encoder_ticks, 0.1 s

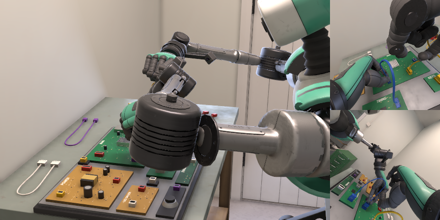R joints 88 68 -59 111 152 -54 -72, 484 -88 171, 9 67 -74, -10 74 66, 26, tips 16 19 106, 16 75 107, 6 44 74, -10 40 66, -22 39 60. L joints 122 36 -95 122 61 -68 103, 516 -37 71, 2 -38 -93, -100 -3 -1, 0, tips 15 -39 125, 16 -53 126, 6 -44 69, -10 -40 61, -21 -40 55. Torso joints 107. Base. Camera 177 1005 514, 25 -91 -32, -97 -26 0
3052,2821,1376,3314,3782,1436,1228,26,16,19,106,16,75,107,6,44,74,-10,40,66,-22,39,60,3434,2462,965,3434,2741,1278,3218,0,15,-39,125,16,-53,126,6,-44,69,-10,-40,61,-21,-40,55,107,0,0,2048

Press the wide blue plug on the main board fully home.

3052,2820,1376,3313,3782,1436,1228,26,16,18,107,16,74,108,6,44,74,-10,40,66,-21,39,59,3432,2462,963,3433,2736,1279,3220,0,17,-60,117,20,-33,117,6,-44,66,-10,-40,58,-21,-40,53,107,0,0,2048
